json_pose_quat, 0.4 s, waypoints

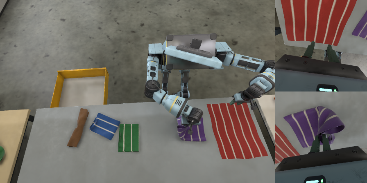R 590 -39 924, 0 0 -100, -4 -100 0, 11. L 446 313 952, -1 -5 -100, 0 -100 5, 42. Base. Camera 863 -330 2000, -45 -5 -89, -1 100 -5
{"right": {"position": [0.590, -0.039, 0.924], "rotation": [0.002, -1.000, 0.021, 0.000], "gripper": 0.011}, "left": {"position": [0.446, 0.313, 0.952], "rotation": [0.024, 1.000, 0.001, -0.005], "gripper": 0.042}, "base": [0.000, 0.000, 0.000]}

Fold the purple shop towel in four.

{"right": {"position": [0.592, -0.004, 0.900], "gripper": 0.005}}
